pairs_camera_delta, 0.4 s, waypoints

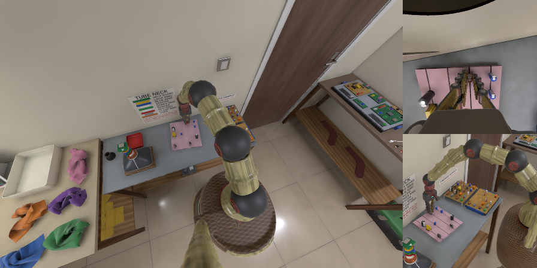R -123 -108 1156, 0 48 88, 98 -15 9, 14. Camera 1001, 0 -48 -88

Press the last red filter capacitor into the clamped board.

position x=+0 y=-6 z=-11 rotation rx=+0.2 ry=-0.1 rz=+0.1 grip=-13
